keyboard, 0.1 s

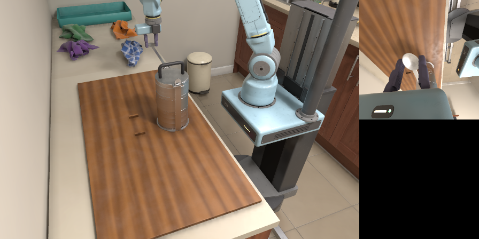R -110 470 1125, 0 100 1, 94 0 35, 31. Base. Camera 1544, 0 62 78, 100 0 0

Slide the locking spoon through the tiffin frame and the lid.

> d2 f1 s4 x31
